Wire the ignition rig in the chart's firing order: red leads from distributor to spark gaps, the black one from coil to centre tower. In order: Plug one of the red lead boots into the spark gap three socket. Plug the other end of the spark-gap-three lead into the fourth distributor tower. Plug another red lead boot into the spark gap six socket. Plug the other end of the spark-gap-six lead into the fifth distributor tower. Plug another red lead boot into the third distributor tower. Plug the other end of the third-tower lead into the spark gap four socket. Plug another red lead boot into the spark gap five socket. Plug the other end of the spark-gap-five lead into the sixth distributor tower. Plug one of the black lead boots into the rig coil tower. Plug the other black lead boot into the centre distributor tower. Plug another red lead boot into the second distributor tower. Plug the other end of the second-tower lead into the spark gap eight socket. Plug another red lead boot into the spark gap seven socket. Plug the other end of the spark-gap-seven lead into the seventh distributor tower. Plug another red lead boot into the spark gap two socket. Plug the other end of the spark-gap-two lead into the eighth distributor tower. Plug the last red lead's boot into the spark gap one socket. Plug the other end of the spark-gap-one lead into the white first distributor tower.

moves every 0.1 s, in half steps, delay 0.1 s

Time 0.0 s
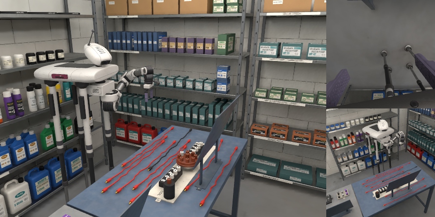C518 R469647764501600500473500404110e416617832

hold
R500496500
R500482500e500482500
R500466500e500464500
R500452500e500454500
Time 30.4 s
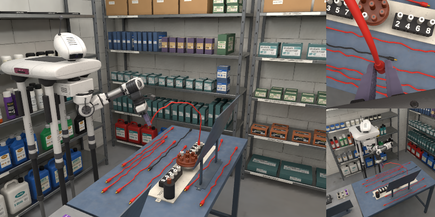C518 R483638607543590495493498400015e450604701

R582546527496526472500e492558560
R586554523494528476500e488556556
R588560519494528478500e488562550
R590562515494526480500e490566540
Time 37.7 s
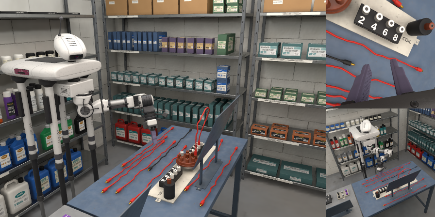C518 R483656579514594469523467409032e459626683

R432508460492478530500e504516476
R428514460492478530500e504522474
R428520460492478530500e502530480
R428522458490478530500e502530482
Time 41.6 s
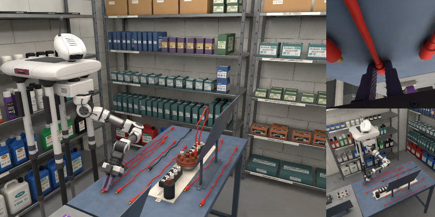C518 R423704546470574440589500455015e451672670

R502456498502500498500
R512426500502504494500
R524416504504510488500e526434484
R542430506506516480500e526426484
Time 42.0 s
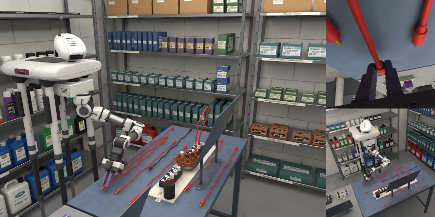C518 R424693546471576442588498453015e455664668

R556450506508522474500e522428484
R562466506508524472500
R562474506508522470500
R562478506508522470500
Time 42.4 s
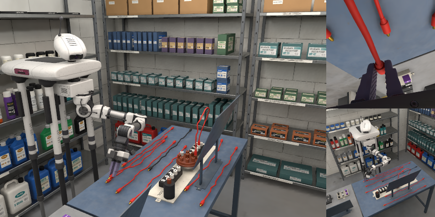C518 R434684548477583450580487441015e458653665

R562478506510522470500
R562480508510522470500
R562480508508524470500e504452488
R560480508508524470500e504450494
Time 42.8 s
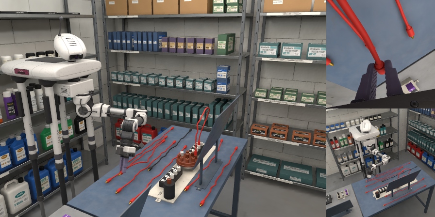C518 R449678550490591460562475426015e460641662

R558482510510522470500
R556484512510522470500
R554484512508522470500
R550486514508522470500
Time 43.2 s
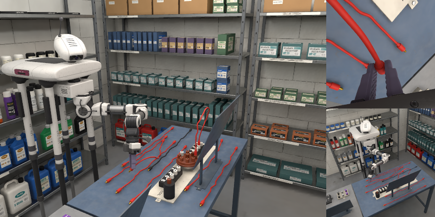C518 R462674552504594467542469415015e461633661

R548488514510522470500
R548490514510522470500
R546490514508524470500e500472512
R542490518508524470500e500472516
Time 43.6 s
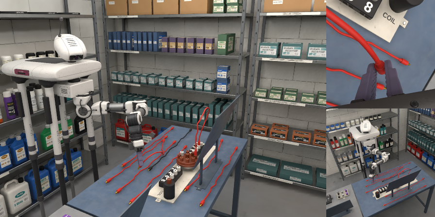C518 R472672555520594472520468407015e460627662

R538492518508522470500e500476516
R536496518510522470500e498478516
R536496520510522470500e498476518
R532498520508524472500
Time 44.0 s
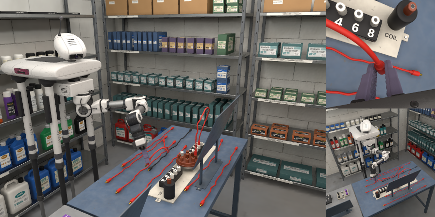C518 R480671559536590474497473404015e460622666

R534496522508524472500
R532500522510522470500
R534500520510522470500
R536502516508522470500
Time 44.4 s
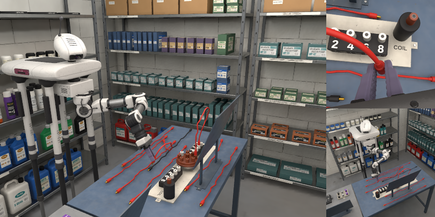C518 R487670564550582473476483405015e460619671

R542504514508522470500e498490524
R552510508508522472500e498492518
R562518498508522474500e500502508
R566528484506514484500e502514492
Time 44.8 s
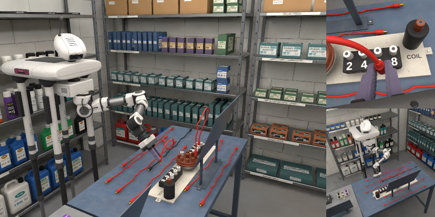C518 R496671566560574469460495409015e459618675

R564534474502504494500e504524474
R546536476500500498500
R528532484
R512520492
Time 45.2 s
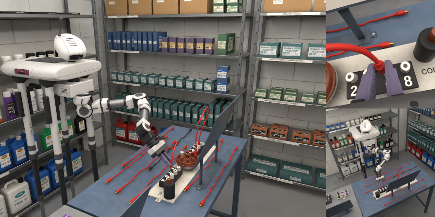C518 R508678562563570467454500411015e460622671

hold
hold
hold
hold
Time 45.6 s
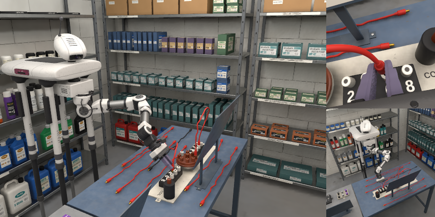C518 R510681561564570467454500411015e460624670

hold
R496506498496500492500
R492510498494500486500
R494514498494500490500
R498514500498500496500
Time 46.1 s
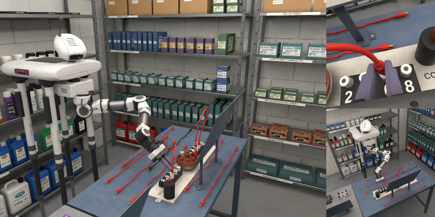C518 R509682561568564465454500411015e461627670

R498512502
R494506502
R500504500
R504506498
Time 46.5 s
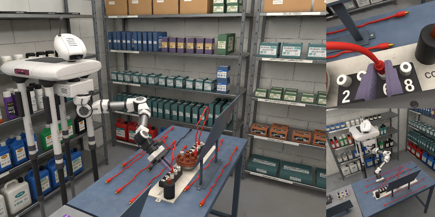C518 R509684561569564465454501411015e461628671

R502508500e500496496
R500508500
hold
R498506500
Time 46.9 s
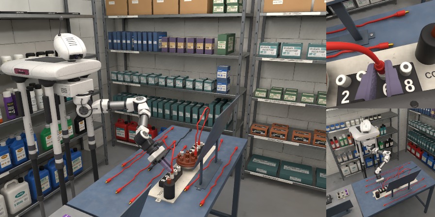C518 R509684561569564465454501411015e461628670

hold
hold
hold
R498516500500500500500
R498526500
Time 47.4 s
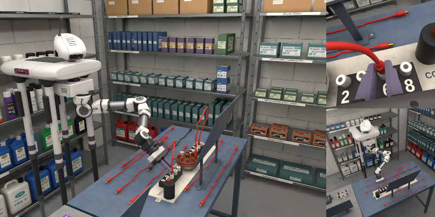C518 R509685561569563465454501411015e461628670

R500526500500500504500
R500526500504500510500
R502526498508500512500
R502524498508500514500
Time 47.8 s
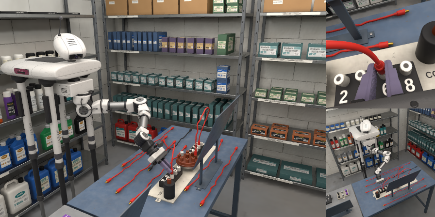C518 R509686561568564465454500411015e461630670

R502516498508500514500
R502516498506500512500
R500510498e500494492
R500504500502500502500e500494498
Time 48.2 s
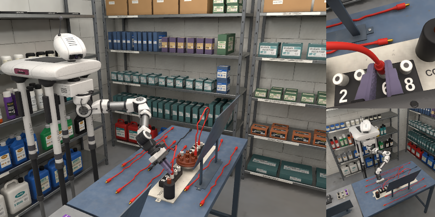C518 R509687561564569467454500411015e461629669

R500500500500500498500e500494500
R498496500498500496500
hold
R498496500498500498500
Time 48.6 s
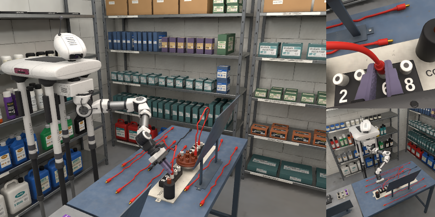C518 R509687561566568467454501411015e461627669

hold
hold
R500498500
R500502500500500500512
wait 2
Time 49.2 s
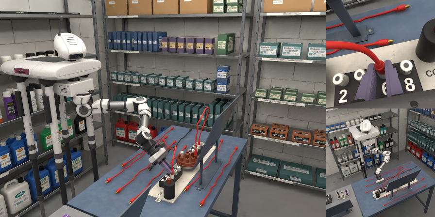C518 R509687561566567467454501411015e461628669

hold
hold
hold
R498498502
